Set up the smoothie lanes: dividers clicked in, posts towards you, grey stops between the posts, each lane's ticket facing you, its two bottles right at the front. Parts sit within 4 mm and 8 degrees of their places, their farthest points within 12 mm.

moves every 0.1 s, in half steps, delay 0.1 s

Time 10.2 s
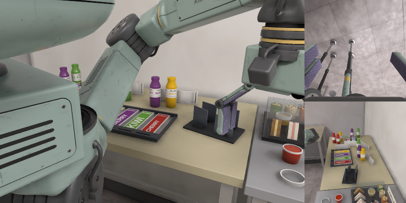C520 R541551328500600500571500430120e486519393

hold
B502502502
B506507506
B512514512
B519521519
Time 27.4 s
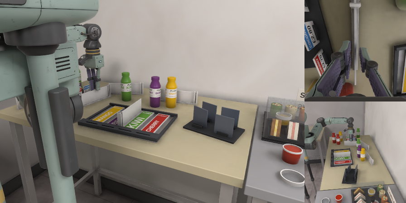C520 R434586517500600500582500442016e372533450

R500520500
hold
hold
hold
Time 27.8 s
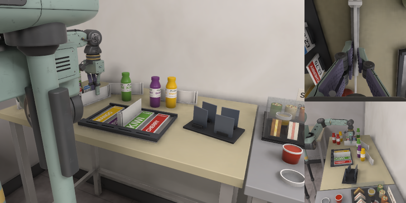C520 R434590517500600500582500442004e372534451

hold
hold
hold
R502496499500502500500
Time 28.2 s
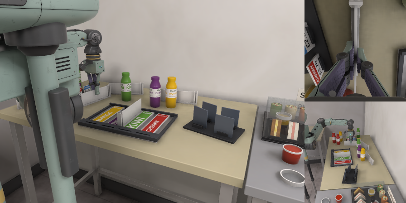C520 R434590517500600500582500442003e372534451

R505480491500510500500
R509462479500522500500
R519456456500544500500e494484485
R530458436500564500500e491486482
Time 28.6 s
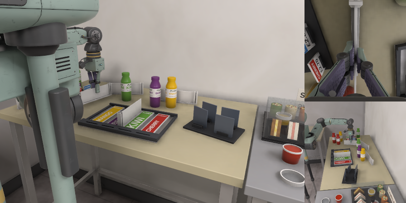C520 R435586515501600500577500436003e372533450

R540462423500578500500e493494488
R544468422500582500500e496502495
R547472425498584501500e500508504
R548474428498584501500e508510514
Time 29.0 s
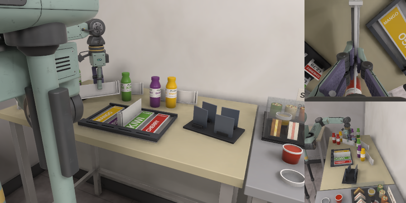C520 R442577500500600501534501406003e370531447

R553474429498586501500e513510521
R556474430498586501500e520510527
R557476433498586501500e526508532
R561478438498584501500e534510540
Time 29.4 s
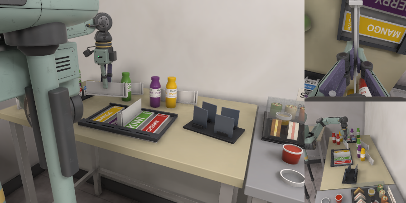C520 R453572485500600501473501404003e372533451

R564480439499586498500e538486530
R565482441499584498500e546476527
R568486444500584500500e555488538
R571492447498586501500e566504551
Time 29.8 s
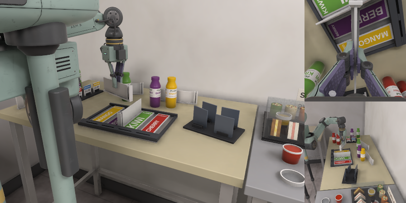C520 R468567470500600501418500443003e384530460

R573500451498584501500e574512554
R574506454499582498500e578518553
R577520456499582498500e574502539
R575538461499578498500e570498530
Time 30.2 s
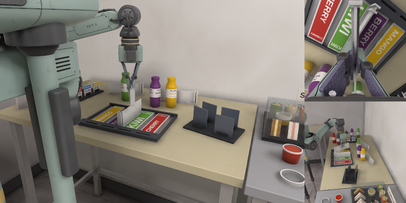C520 R482567461500600500400500495003e396532468

R557556470500558500500e554514527
R536564483500536500500e537534526
R519558492499520498500e515532515
R506540498
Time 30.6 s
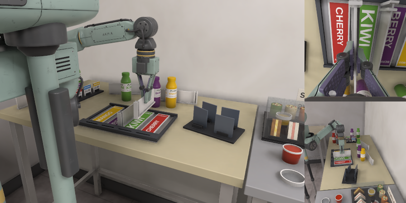C520 R494578455499600500407499538003e408535474

R500520500
hold
R500500500
hold
